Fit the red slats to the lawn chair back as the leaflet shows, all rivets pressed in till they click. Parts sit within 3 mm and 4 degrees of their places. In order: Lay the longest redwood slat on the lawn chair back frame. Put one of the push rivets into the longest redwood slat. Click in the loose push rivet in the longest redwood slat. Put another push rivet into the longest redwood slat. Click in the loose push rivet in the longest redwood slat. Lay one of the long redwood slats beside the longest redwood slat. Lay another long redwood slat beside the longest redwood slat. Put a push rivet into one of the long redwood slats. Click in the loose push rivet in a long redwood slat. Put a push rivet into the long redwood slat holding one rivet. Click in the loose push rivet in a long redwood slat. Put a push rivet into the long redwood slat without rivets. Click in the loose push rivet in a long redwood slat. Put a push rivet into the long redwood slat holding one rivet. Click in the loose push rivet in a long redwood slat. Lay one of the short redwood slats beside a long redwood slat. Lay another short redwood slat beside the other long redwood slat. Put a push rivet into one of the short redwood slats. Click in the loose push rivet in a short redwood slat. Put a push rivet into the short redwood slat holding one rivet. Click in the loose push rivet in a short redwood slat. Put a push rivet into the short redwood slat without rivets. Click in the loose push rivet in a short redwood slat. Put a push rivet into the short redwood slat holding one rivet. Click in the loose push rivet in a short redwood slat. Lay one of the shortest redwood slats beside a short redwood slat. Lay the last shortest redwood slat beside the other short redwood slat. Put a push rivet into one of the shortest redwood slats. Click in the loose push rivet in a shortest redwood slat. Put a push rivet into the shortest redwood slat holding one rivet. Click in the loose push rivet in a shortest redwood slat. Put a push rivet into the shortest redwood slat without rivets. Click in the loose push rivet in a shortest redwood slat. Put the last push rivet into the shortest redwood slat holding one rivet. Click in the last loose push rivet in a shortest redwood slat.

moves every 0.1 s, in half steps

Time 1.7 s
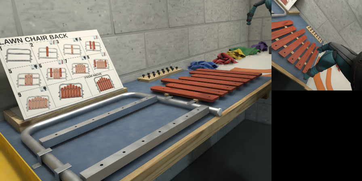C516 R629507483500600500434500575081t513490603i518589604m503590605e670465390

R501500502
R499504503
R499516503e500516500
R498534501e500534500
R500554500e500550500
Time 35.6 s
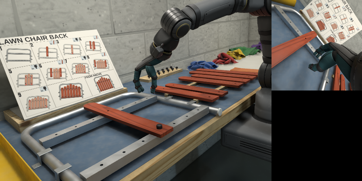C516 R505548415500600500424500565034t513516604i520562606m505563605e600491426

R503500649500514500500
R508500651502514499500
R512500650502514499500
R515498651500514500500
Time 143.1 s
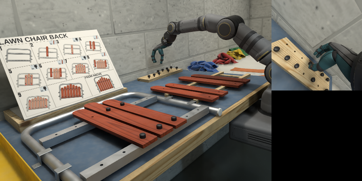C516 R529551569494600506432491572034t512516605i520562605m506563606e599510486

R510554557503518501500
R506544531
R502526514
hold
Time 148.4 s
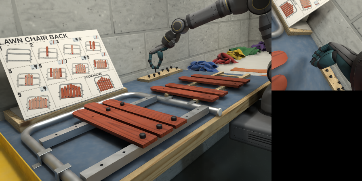C516 R520549509491599505411489544009t512529604i520550605m506550605e615490459

R435500369498472501500m499496499
R431498369500472500500
R427498371500472500500
R426498374500472500500
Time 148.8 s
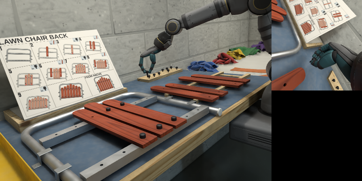C516 R510548490490599504406490531009t512529604i519550605m505550605e612490456

R424500374500472500500
R424500374498472501500
R422500375498472501500e445522482
R429500385498474501500
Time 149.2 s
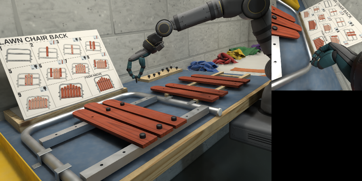C516 R496548467490600502401490514009t512529604i519550605m505550605e605493454

R437500397500478500500
R454498422500482500500
R470498446
R483498470499494503500
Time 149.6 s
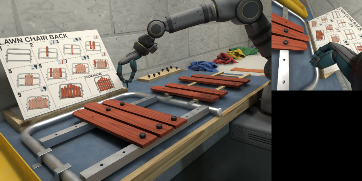C516 R488548454491600501401491505009t512529604i519550605m505550605e597497452

hold
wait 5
R502498504
hold
hold
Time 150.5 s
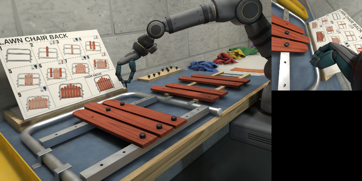C516 R487548453490599501401489504009t512529604i519550605m505550605e597497451

R502498504 B499503500
B496513500
B492526500
B487540500
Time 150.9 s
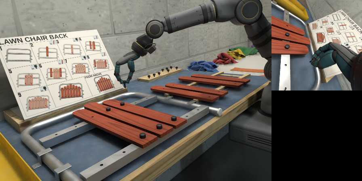C516 R486548451489599500401489504009t512529604i519550605m505550605e594497447

B484551500
B481559500
B480562501
B480562501
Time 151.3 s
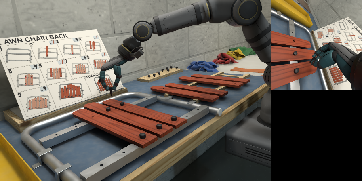C516 R473548429490599501401490504009t512529604i519550605m505550605e583497427

B482558500
B485550500
B488538500
B492525500
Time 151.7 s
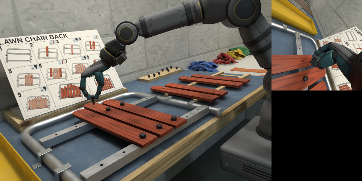C516 R462548410490599501401490504009t512529604i519550605m505550605e572497409

hold
hold
hold
hold
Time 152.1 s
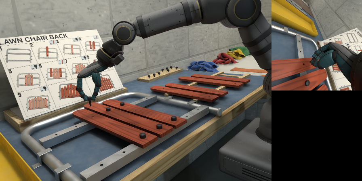C516 R461548408489599501401489504009t512529604i519550605m505550605e571497406

hold
hold
R501500502
R500508500
R499518498
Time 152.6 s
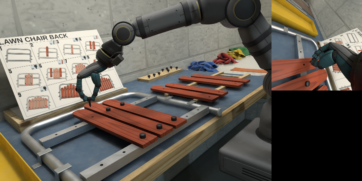C516 R461549408489599501401489504009t512529604i519550605m505550605e570497406

R500526500
R500528500
R501520502
hold
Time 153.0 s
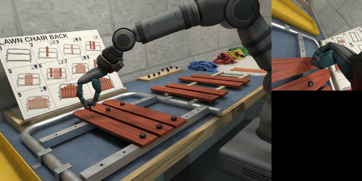C516 R461553407490599501401490504009t512529604i519550605m505550605e570498406

hold
hold
hold
Rt499506499i500498500m500495498
hold
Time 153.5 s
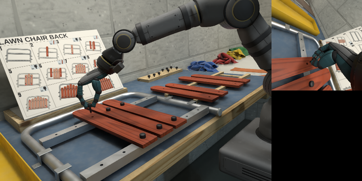C516 R461553407490599501401490504009t512529604i519551605m505550605e570498406

hold
hold
hold
R501502502498498501500
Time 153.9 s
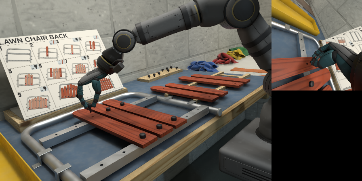C516 R461553407490599501401489504009t512529604i520550605m505550605e570498406

R501506502
R503510501
R503512501
R503512501
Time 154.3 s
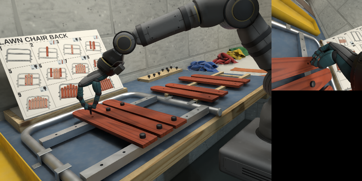C516 R461555407489599500401489503009t512529604i520550605m505550605e570498407

R501514502
R502514504t500507497
R502514504
R504514503
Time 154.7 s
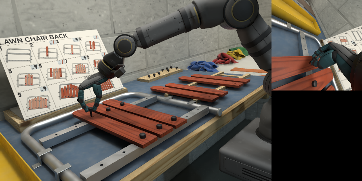C516 R461557407489599500401489503008t512529604i520550605m505550605e569498407

R501498502t500509497i500497499m500495498
hold
Rm500495498
Ri499497499
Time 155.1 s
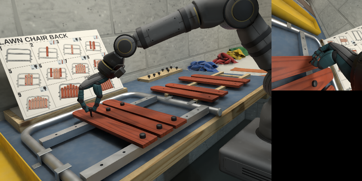C516 R461557407489599500401489503008t512530604i520550605m505550605e569498407

hold
hold
R502492504
R504486503
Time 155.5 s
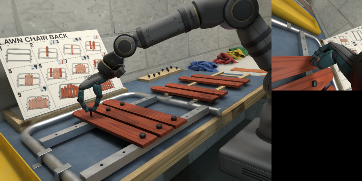C516 R461557407489599500401489503008t512530604i520550605m505550605e569498407

R504480503
R503480501
R501484502501500497500
hold
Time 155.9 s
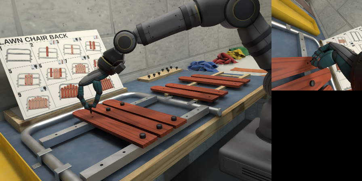C516 R461554407489599500401489503008t512530604i520550605m505550605e570497407

hold
R501498502500500500500
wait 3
R501502502
R503506501
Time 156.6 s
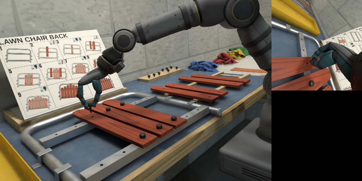C516 R461554407490599500401490503008t512530604i520550605m505550605e570498406

R503510501499500503500
R503512501
R503514501t501509498
R503514501
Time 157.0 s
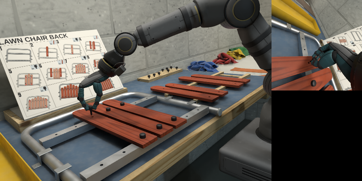C516 R461556407489599500401489503008t512529604i520550605m505550605e570497406

R504514503
R504514503
R502514504
R501514502
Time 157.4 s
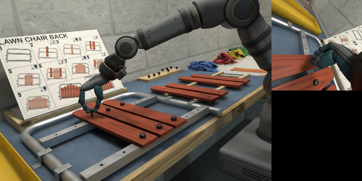C516 R462558407489599500401489503008t512530604i520550605m505550605e570497407

R499514503
R501514502
R501510502
hold
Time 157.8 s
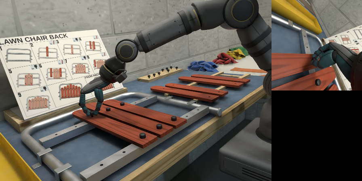C516 R462560407489599500401489503008t512530604i520550605m505550605e569498407

R501504502
hold
hold
hold
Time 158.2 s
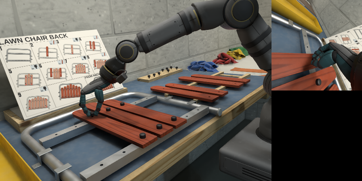C516 R462561407489599500401489503008t512530604i520550605m505550605e569498407

R499500503499502498500t500505498i500498499m500497498
R499496503t500501500i500499500m500499500
Rt500499500i500501500m500501500
R501494502501500497500t500499500i500502500m500502500
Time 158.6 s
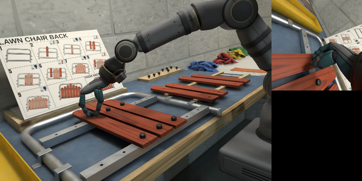C516 R462560407490599500401490504011t512528604i520551605m505551605e569498406

R496486502501500488500t500498500i500503500m500502500
R495478503499500479500t500498500i500503500m500503500
R495480503499500480500t500497500i500503500m500503500
R496488502498500487500m500502500
